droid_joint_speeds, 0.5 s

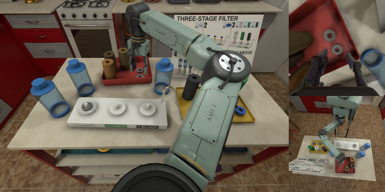R joints 27 103 -82 84 -78 99 -109, 767 163 66, 0 1 -100, -20 -98 -1, 54. Torso joints 605. Base. Head 13 48. Camera 233 17 473, 65 15 -74, 22 -98 0

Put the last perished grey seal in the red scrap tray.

[0.00, 0.10, 0.13, 0.40, 0.17, 0.03, 0.44, 0.55, 0.000, 0.000, 0.000, 0.000, 0.00, 0.00]
